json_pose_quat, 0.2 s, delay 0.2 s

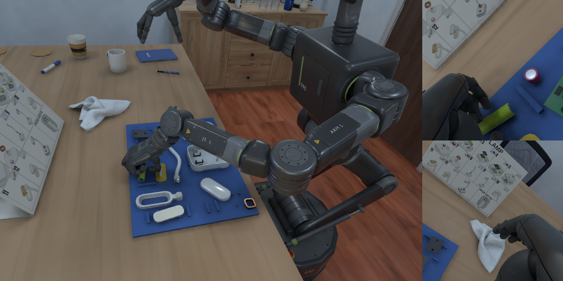R 572 -185 326, 0 0 -100, 100 0 0, 96, tips 15 -12 123, 21 106 124, 4 106 125, -13 107 122, -28 104 102. L 670 77 14, 0 1 -100, -98 19 0, 19, tips 16 -22 107, 17 -70 108, 6 -43 74, -10 -40 67, -22 -39 60. Base. Camera 679 696 626, -26 -74 -62, -96 27 8
{"right": {"position": [0.572, -0.185, 0.326], "rotation": [0.001, -0.707, -0.707, 0.001], "gripper": 0.096, "thumb": [0.015, -0.012, 0.123], "index": [0.021, 0.106, 0.124], "middle": [0.004, 0.106, 0.125], "ring": [-0.013, 0.107, 0.122], "little": [-0.028, 0.104, 0.102]}, "left": {"position": [0.670, 0.077, 0.014], "rotation": [0.001, -0.636, 0.771, 0.003], "gripper": 0.019, "thumb": [0.016, -0.022, 0.107], "index": [0.017, -0.070, 0.108], "middle": [0.006, -0.043, 0.074], "ring": [-0.010, -0.040, 0.067], "little": [-0.022, -0.039, 0.060]}, "base": [0.000, 0.000, 0.000]}

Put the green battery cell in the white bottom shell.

{"right": {"position": [0.571, -0.185, 0.327]}, "left": {"position": [0.670, 0.076, 0.009], "rotation": [0.001, -0.637, 0.771, 0.003], "gripper": 0.011, "thumb": [0.018, -0.027, 0.107], "index": [0.018, -0.062, 0.108], "ring": [-0.010, -0.041, 0.066], "little": [-0.021, -0.039, 0.059]}}
